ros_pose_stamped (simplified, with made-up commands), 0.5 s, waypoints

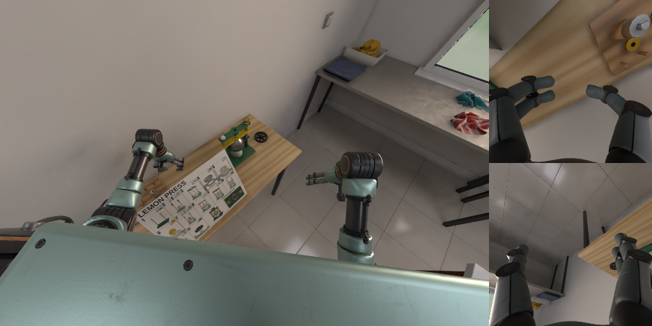R 434 -282 265, 27 -12 -95, 1 99 -12, 126, tips 0 -75 146, 12 74 147, -12 74 147. L 482 416 135, 0 0 -100, -23 97 0, 42, tips 0 30 130, 12 -29 131, -12 -29 131. Base. Camera 120 11 843, 53 6 -85, 12 -99 0
right_pose: {position: {x: 0.4345, y: -0.2823, z: 0.2645}, orientation: {x: -0.002, y: 0.989, z: -0.059, w: 0.138}}
right_gripper: {position: 0.1261}
right_thumb: {thumb_x: 0.0000, thumb_y: -0.0749, thumb_z: 0.1456}
right_index: {index_x: 0.0115, index_y: 0.0737, index_z: 0.1467}
right_middle: {middle_x: -0.0115, middle_y: 0.0737, middle_z: 0.1467}
left_pose: {position: {x: 0.4817, y: 0.4162, z: 0.1353}, orientation: {x: 0.115, y: -0.993, z: 0.000, w: 0.002}}
left_gripper: {position: 0.0424}
left_thumb: {thumb_x: 0.0000, thumb_y: 0.0302, thumb_z: 0.1300}
left_index: {index_x: 0.0115, index_y: -0.0292, index_z: 0.1310}
left_middle: {middle_x: -0.0115, middle_y: -0.0293, middle_z: 0.1308}
base: {forward: 0.0000, left: 0.0000, turn_left: 0.000}

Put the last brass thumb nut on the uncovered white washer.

right_pose: {position: {x: 0.4362, y: -0.2837, z: 0.2635}, orientation: {x: -0.002, y: 0.989, z: -0.058, w: 0.138}}
right_index: {index_x: 0.0115, index_y: 0.0736, index_z: 0.1468}
right_middle: {middle_x: -0.0115, middle_y: 0.0736, middle_z: 0.1468}
left_pose: {position: {x: 0.4556, y: 0.4571, z: 0.1159}, orientation: {x: 0.193, y: -0.981, z: 0.000, w: 0.004}}
left_gripper: {position: 0.0425}
left_index: {index_x: 0.0115, index_y: -0.0291, index_z: 0.1312}
left_middle: {middle_x: -0.0115, middle_y: -0.0292, middle_z: 0.1309}
